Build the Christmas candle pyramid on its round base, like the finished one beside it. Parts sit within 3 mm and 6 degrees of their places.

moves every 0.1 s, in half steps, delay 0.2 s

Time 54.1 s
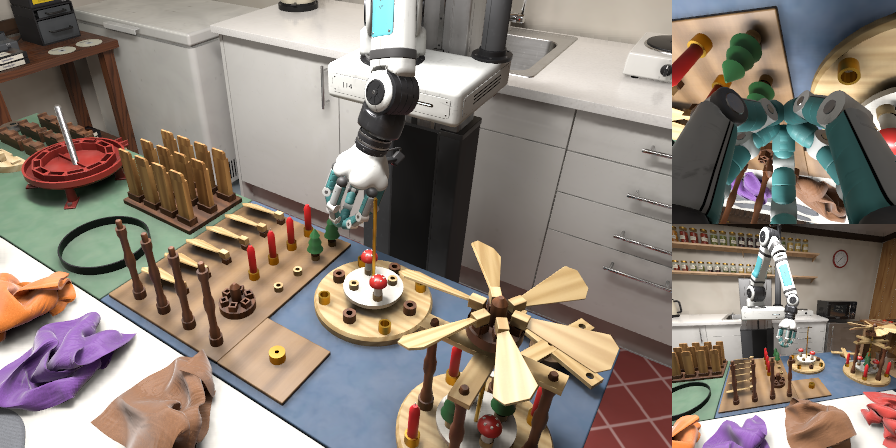C535 R505642456468594495486490401005t500488644i510496644m506508644r494508644l489496644e530495517

Rt500502502m499499502r502498502l502501502
Rt500504500i495502500m497496500r503496500l504501500
Rt500505500i494502500m496495501r504494501l505502500
Rt500506499i492503501m495493501r505493501l507503501
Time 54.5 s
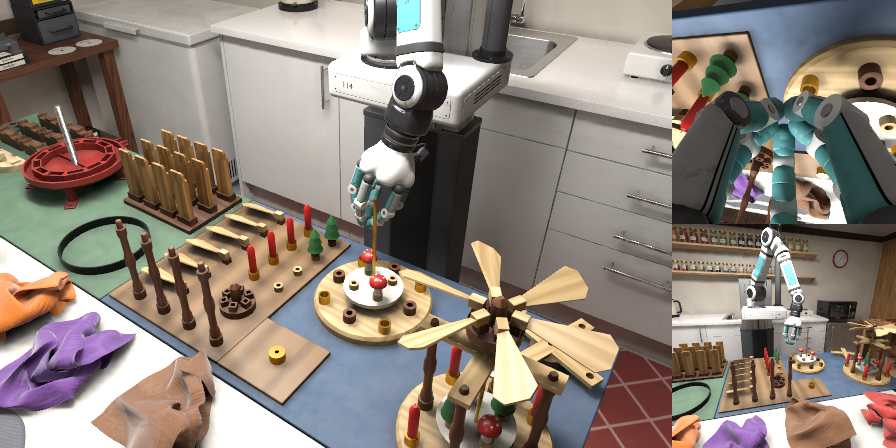C535 R511641456469595495487490401007t500488647i511496648m507509648r493509648l489496648e533494518

Rt500507499i492503500l508503501
Rt500505498i491503496m493491497r507491496l509503497
Rt500507496i488504495m492489495r508489494l510503493
Rt500508496i487504495l510503493
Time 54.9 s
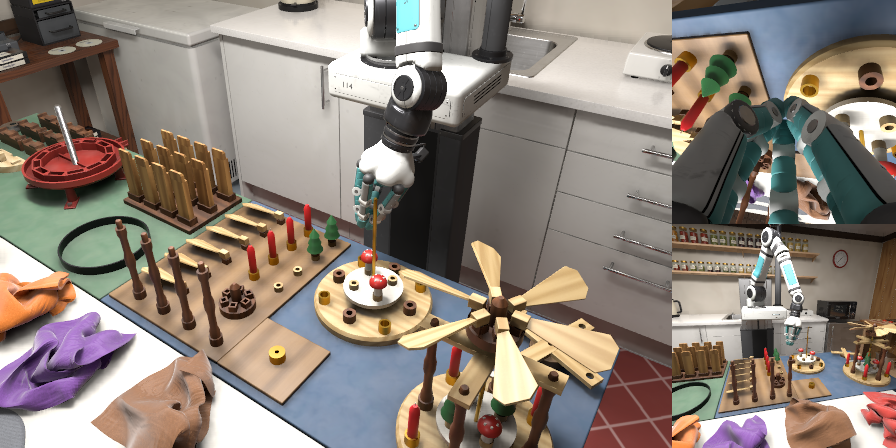C535 R511641456469595495487490401004t500490649i510497651m506508652r494508652l490497651e532494518

R501500504t500508496i488505495l509504494
R496494505t500503497i494503497m496495497r503495497l504503496
R490488505t500493498i505499498m503504498r496505499l494499497
R469488506t500484499i514497495m509512496r490513497l486497497
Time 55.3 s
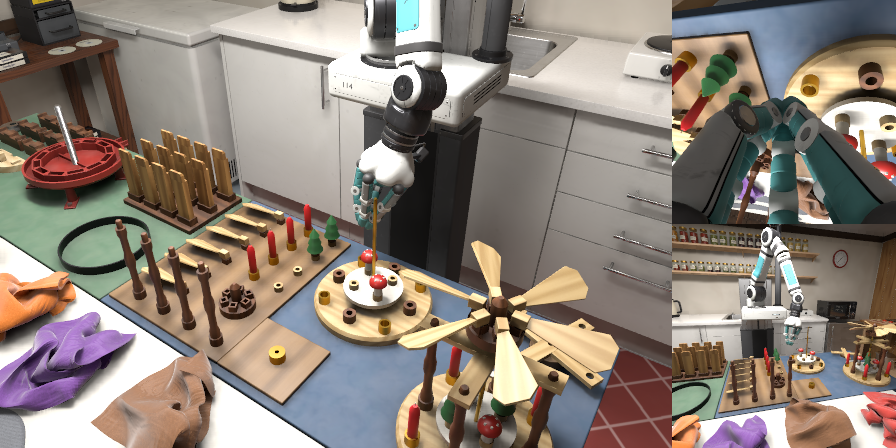C535 R511641456469595495487490401003t500489649i509496652m506507651r495506651l490496650e532494518

R448488508499500502500t500487499i518496497m512515498r491512495l486497498
R431492509i512497497m507510497r492511497l490498499
R423498509
R426506510
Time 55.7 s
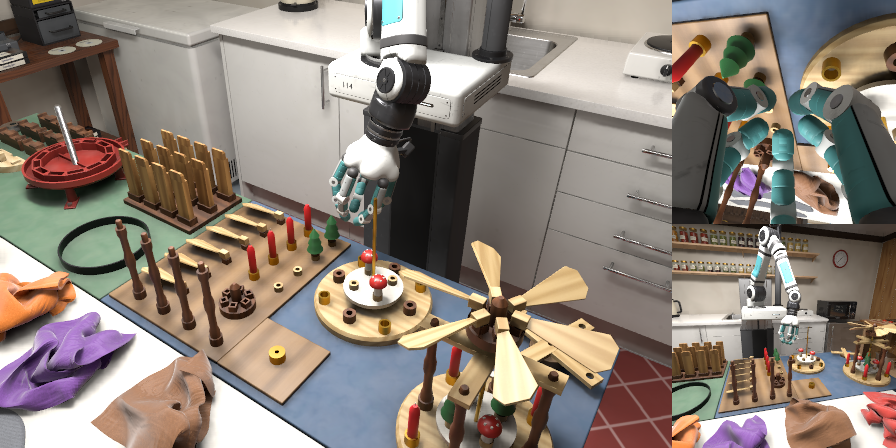C535 R500638457468595495487490401031t500475647i523493647m515519648r487517647l477493646e528493521

R439512510499502502500r499502500
R461514506r500501500l500499500
R482514505
Ri499500500m499500500
